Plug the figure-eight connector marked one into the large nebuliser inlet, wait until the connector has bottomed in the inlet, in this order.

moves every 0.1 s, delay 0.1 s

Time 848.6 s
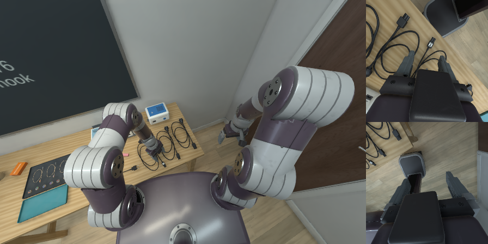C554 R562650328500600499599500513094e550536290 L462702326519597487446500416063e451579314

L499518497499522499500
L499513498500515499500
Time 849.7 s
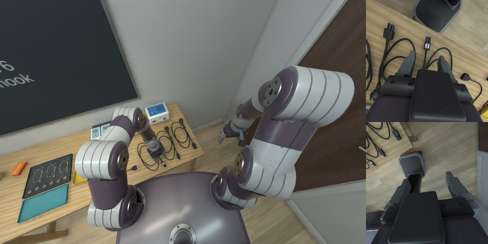C554 R562650328500600499599500513094e550536290 L462711325515597479420499439060e452588318

hold
hold
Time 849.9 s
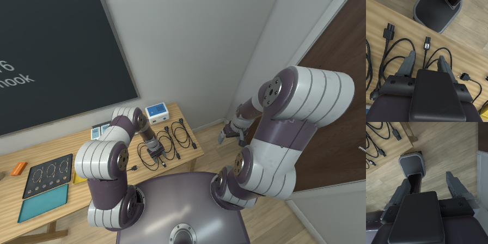C554 R562650328500600499599500513094e550536290 L462711324515597479420499439060e452588318

hold
L503510495501500499481
L507520491501500499470
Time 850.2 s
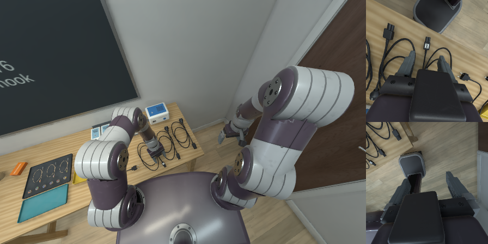C554 R562650328500600499599500513094e550536290 L462711325515597479420499439060e452588318

L506525492
L504525495
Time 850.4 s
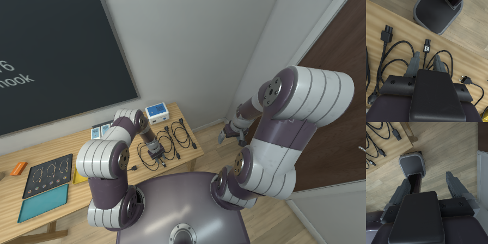C554 R562650328500600499599500513094e550536290 L463714323516597479420500439037e453592318

Re500499500 L501520497e501520497
L500512498e500512496
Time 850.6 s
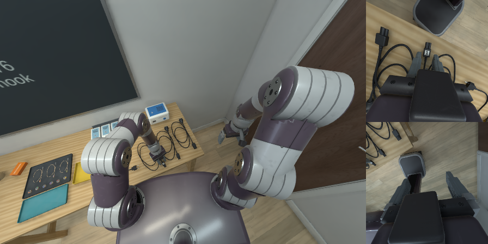C554 R562650328500600499599500513094e550536290 L464720322516597479420500439030e454597319

Re500501500 L500505499e500507496
L500502499e500503497
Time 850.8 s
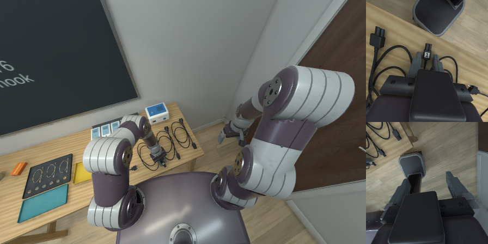C554 R562650328500600499599500513094e550536290 L464724321516597479420500439030e454600318

Le500501499
L499500500
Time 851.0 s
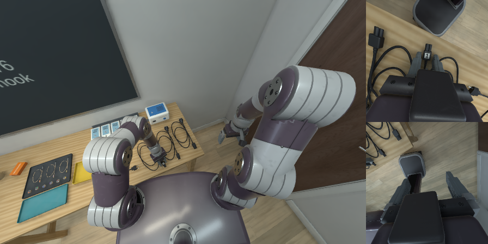C554 R562649328500600499599500513094e550536290 L464724321516597479421500439030e454601317

L499500500500500500470
hold
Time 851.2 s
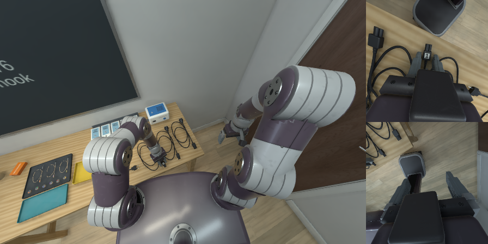C554 R562649328500600499599500513094e550536290 L464725322516597480421500439030e454601317

hold
hold
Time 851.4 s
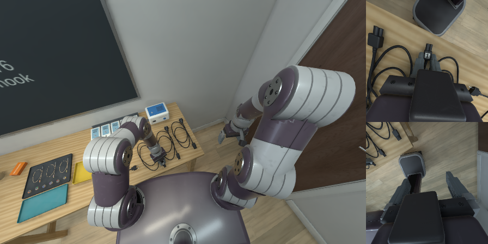C554 R562649328500600499599500513094e550536290 L464725322516597479421500439019e454601317

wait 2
Re500500501 Le500501495
Re500500502 Le500503488
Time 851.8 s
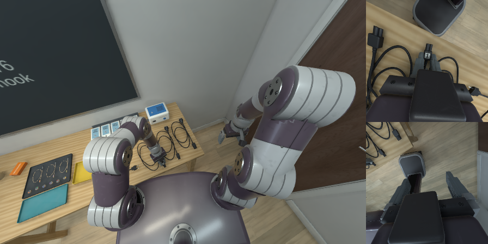C554 R562649328500600499599500513094e550536290 L464725322516597479421500439019e454601317

Re500499502 L500499499e499504485
Re500499502 Le499505484
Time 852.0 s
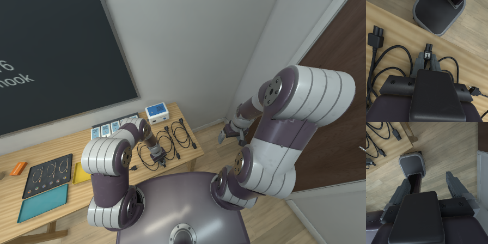C554 R562650328500600499599500513094e550536290 L464725322516597479420500439019e454602315

Re501499501 Le499506483
L500494500500497500500
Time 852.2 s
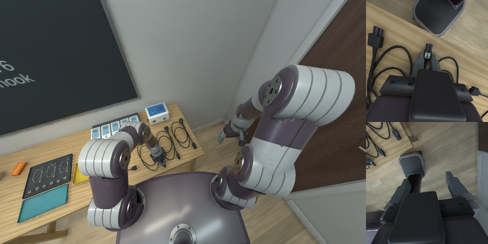C554 R562650328500600499599500513094e550536290 L464725321516597479420500439019e454603311

L500484503500492500500e497490489
Re500501500 L499478508500483500500e495483492
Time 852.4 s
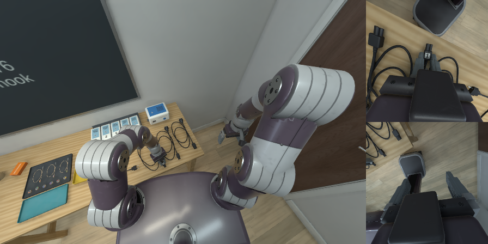C554 R562650328500600499599500513094e550536291 L464724322516597480422500438019e453603309

L499477513500474500500
L499480518500469499500
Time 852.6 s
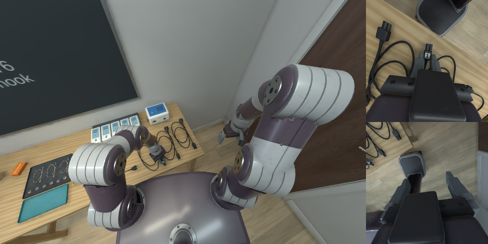C554 R562650328500600499599501513094e550536291 L464720324518597482430500429019e452600306

L498484522500467499500
L497487524499466500500
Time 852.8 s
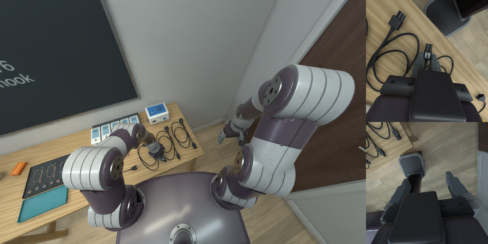C554 R562650328500600499599500513094e550536291 L464715328522597487448501415019e451596306

L497489527500466500500
L497492527500467500500
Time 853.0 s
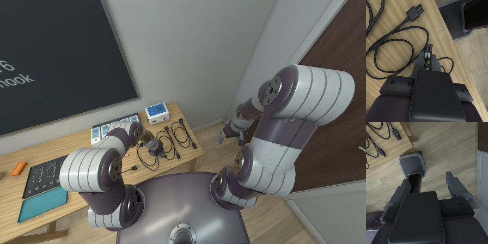C554 R562650328500600499599500513094e550536291 L463712333525597493472500404019e450594307

L496494527500467500500
L495494528501466500500
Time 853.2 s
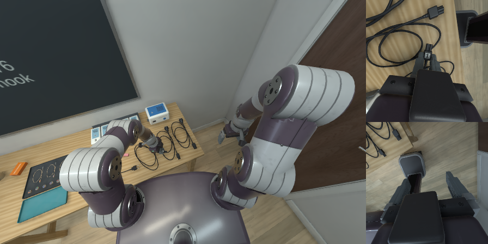C554 R562650328500600499599500513094e550536291 L463711339526597499497500400019e449593308

L495496528501467500500
L494497528500467500500
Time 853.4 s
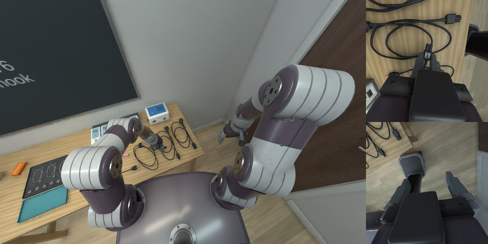C554 R562650328500600499599500513094e550536290 L462710345525597506522500403019e448593309

L494498528500466500500
L494499527501467500500
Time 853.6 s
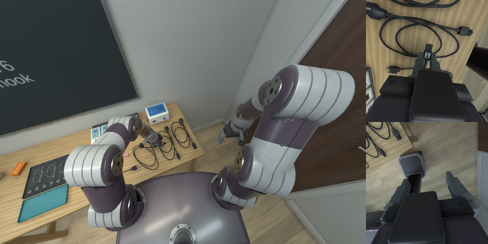C554 R562650328500600499599500513094e550536291 L461709350523597510540500408019e449593311

L494499527501467500500
L493500527500466500500
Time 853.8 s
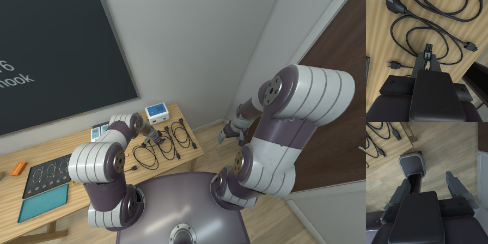C554 R562650328500600499599500513094e550536290 L459709358519597517567500426019e449593314

L493501526500466500500
L494501523501471500500
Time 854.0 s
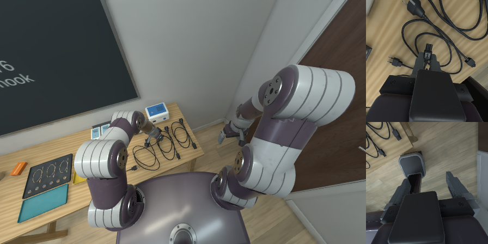C554 R562650328500600499599500513094e550536290 L458709364514597521584500445019e450593319

L495501518501477500500
L495500513500482500500
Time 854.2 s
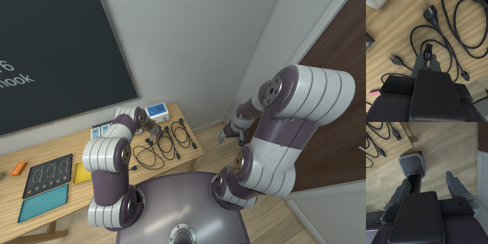C554 R562650328500600499599500513094e550536290 L456710370509597524594500466019e451592323

L495500512500483500500
L495501511500484500500
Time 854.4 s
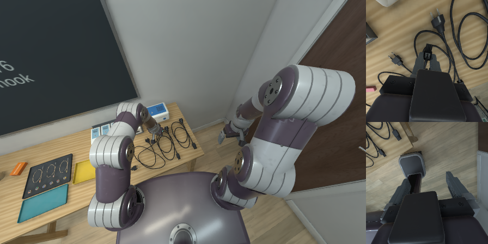C554 R562650328500600499599500513094e550536290 L455710373505597525598500480019e452592328

L496501509500487501500
L497500508501489501500
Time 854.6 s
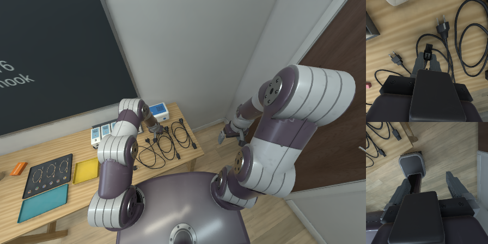C554 R562650328500600499599500513094e550536290 L454711375502597525600500492019e452591332

L497500508501489501500
L497499508501488501500
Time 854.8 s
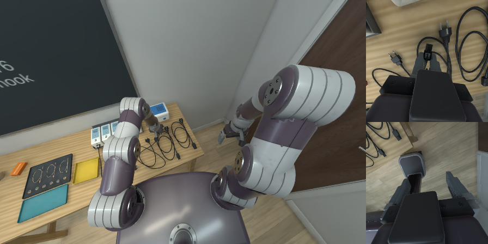C554 R562650328500600499599500513094e550536290 L454711377501597525600499499019e453592333

L496499508500488501500
L495500510500486501500
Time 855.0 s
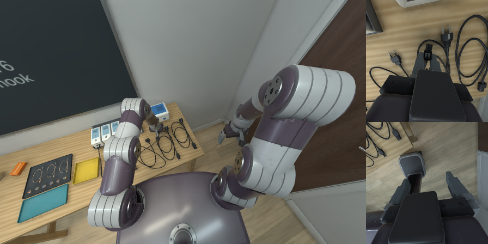C554 R562650328500600499599500513094e550536290 L453711379498597526600500508019e453593333

L493502516500478500500
L492504521501476500500
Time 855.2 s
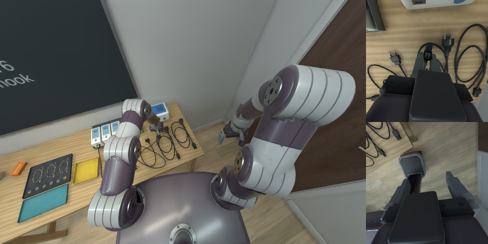C554 R562650328500600499599500513094e550536290 L452712381495597525598501518019e454595333

L492505522501486500500
L493504517
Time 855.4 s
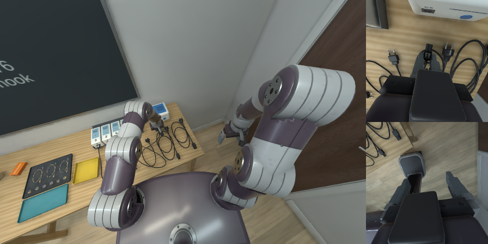C554 R562650328500600499599500513094e550536290 L451713386490597523593500536019e454599334

L496501509
hold
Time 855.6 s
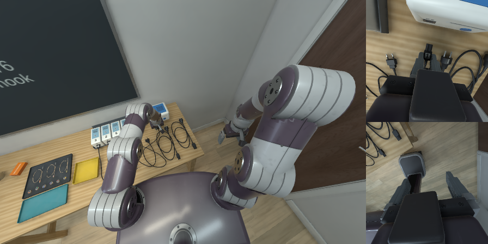C554 R562650328500600499599500513094e550536290 L449714390490597523592501539019e454602334

hold
hold
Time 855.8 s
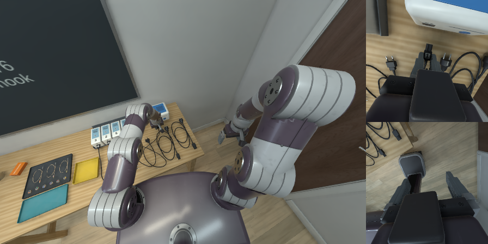C554 R562650328500600499599500513094e550536290 L449714391490597524592500539019e454603335

hold
L499499499
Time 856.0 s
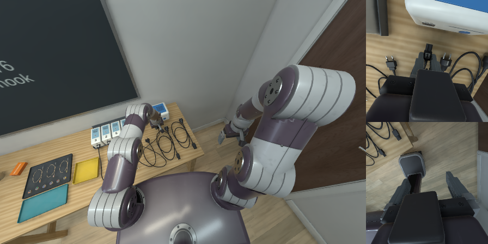C554 R562650328500600499599500513094e550536290 L449714391490597524592500539019e454603335

hold
hold
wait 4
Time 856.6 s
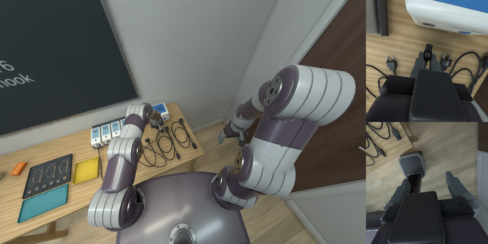C554 R562650328500600499599500513094e550536290 L449714391490597524592500539019e453603335

hold
L497499502500498500500
L494498506500497500500
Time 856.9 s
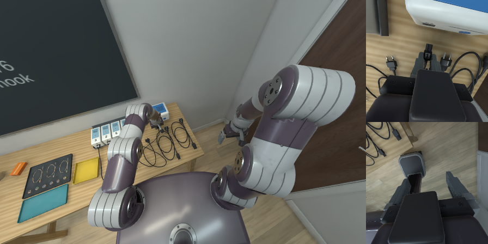C554 R562650328500600499599500513094e550536290 L449714391490597524592500539019e453603335

L491498509
L490498509
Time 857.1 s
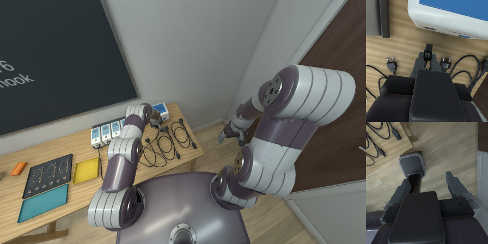C554 R562650328500600499599500513094e550536290 L447714393489597523591501541019e453604335

L492498509501500500500
L495498508
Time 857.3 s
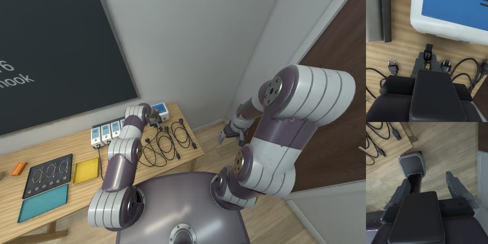C554 R562650328500600499599500513094e550536290 L445714395489597523591500541019e452605335

L497500505
L497501504
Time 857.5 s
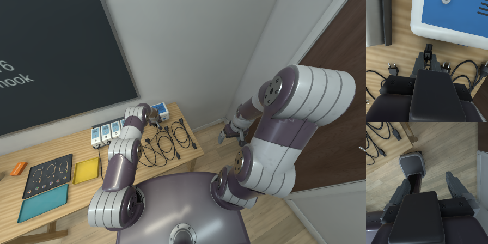C554 R562650328500600499599500513094e550536290 L444714397489597524591500541019e451607335

L497502503
L498501502
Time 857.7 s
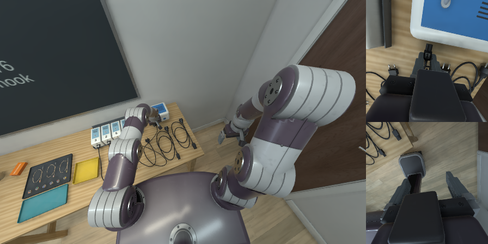C554 R562650328500600499599500513094e550536290 L443714398489597524591500541019e450608335

L498501502
L498501502
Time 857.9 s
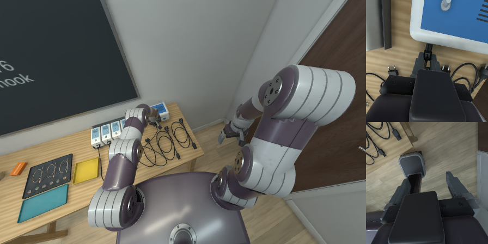C554 R562650328500600499599500513094e550536290 L443715398489597524591500541019e450609335

L498500501
L499499502
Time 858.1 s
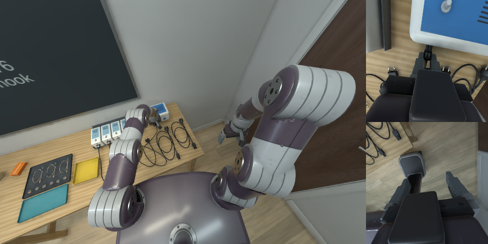C554 R562650328500600499599500513094e550536290 L443715399489597524591500541019e450611335

L499499502
L499498502
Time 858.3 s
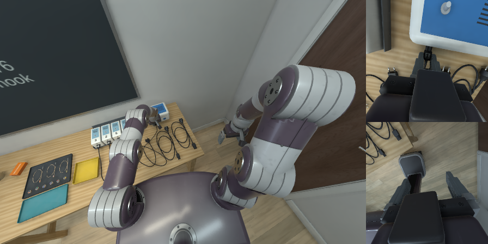C554 R562650328500600499599500513094e550536290 L443715400489597524591500541019e450611336

hold
hold
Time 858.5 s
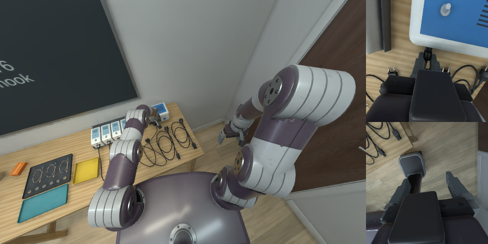C554 R562650328500600499599500513094e550536290 L443716400489597523591500541019e450612336

L498498503
L496499506
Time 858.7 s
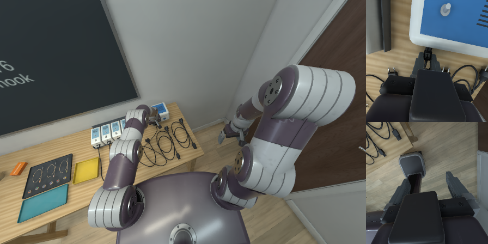C554 R562650328500600499599500513094e550536290 L442716400489597523591501541019e450612336

L496500508502500501500
L495500509
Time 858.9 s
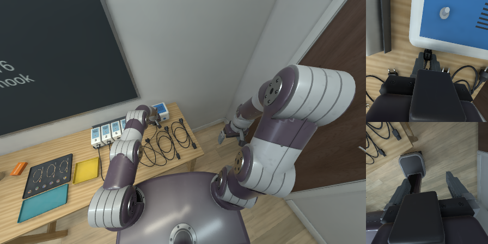C554 R562650328500600499599500513094e550536291 L442716401489597523591501541019e449613336

L495500509
L494500511503500500500
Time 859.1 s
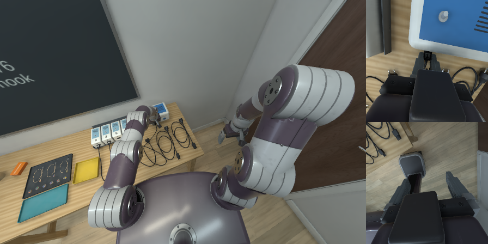C554 R562650328500600499599501513094e550536291 L441716403488597523591501541019e449615336

L494500513
L493500514
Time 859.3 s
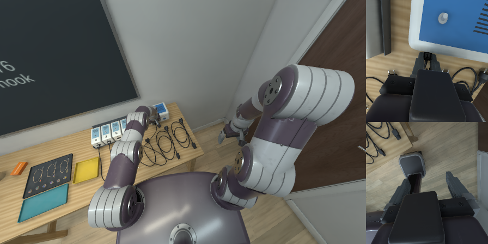C554 R562650329500600499599501513094e550536292 L441716404489597524591501541019e448616337

L494500512
hold
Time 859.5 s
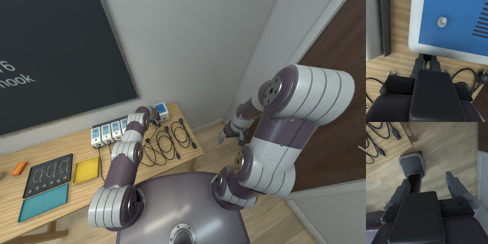C554 R562650329500600499599501513094e550536292 L440716404489597523591501541020e448618337

hold
L496499506
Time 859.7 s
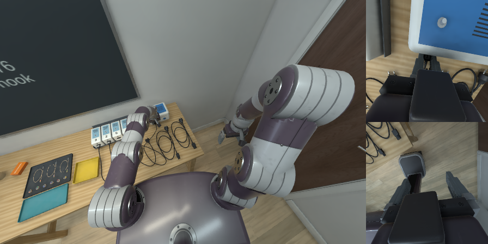C554 R562650329500600499599501513094e549536292 L440716405489597523591501541019e448618337

L498499502502499500500
L499499499501499500500
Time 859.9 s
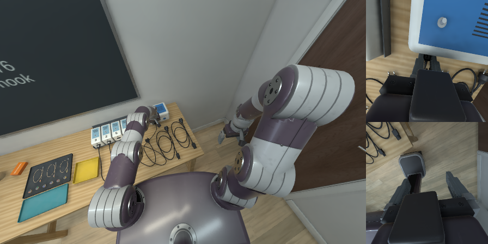C554 R562650328500600499599501513094e550536291 L441716404489597524591500541019e448617336

L500499496
L500499496
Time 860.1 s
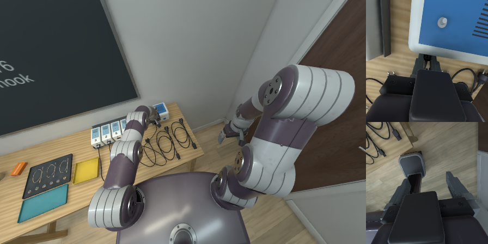C554 R562650328500600499599500513094e550536290 L441716403489597524591500541019e449616335

L500499496500500500500
hold
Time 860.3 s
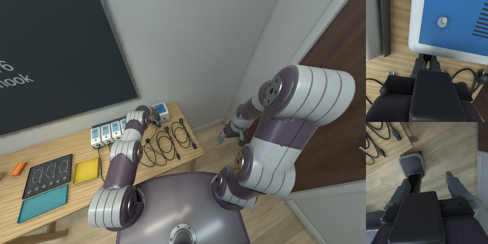C554 R562650328500600499599500513094e550536290 L441716402489596524591500541019e449614335

hold
L500499498499499500521
